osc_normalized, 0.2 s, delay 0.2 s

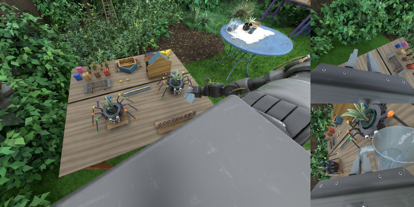R 414 -494 188, 72 26 -64, -23 -79 -57, 7. L 618 384 449, 53 49 -69, 68 -73 0, 28. Base. Camera 110 -36 796, 46 -28 -84, -51 -86 0

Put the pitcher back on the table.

[-0.063, -0.095, -0.035, -0.106, 0.055, -0.198, 0.91, 0.000, 0.000, 0.000, 0.000, 0.000, 0.000, 0.49, 0.000, 0.000, 0.000]
